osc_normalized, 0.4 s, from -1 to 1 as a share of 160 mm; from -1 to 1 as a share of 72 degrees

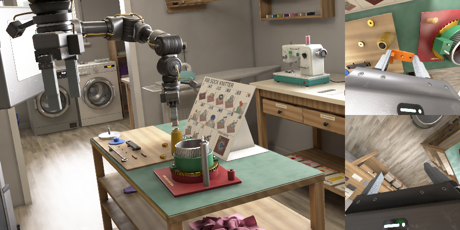R 396 -494 427, 0 0 -100, 0 100 0, 110. L 510 350 162, 0 0 -100, 10 -100 0, 57. Base. Camera 676 -1294 557, -10 97 -22, 99 8 -10

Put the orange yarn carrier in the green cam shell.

[0.000, 0.000, 0.000, 0.000, 0.000, 0.000, -1.00, 0.104, -0.306, 0.047, 0.002, 0.003, 0.588, 0.14, 0.000, 0.000, 0.000]
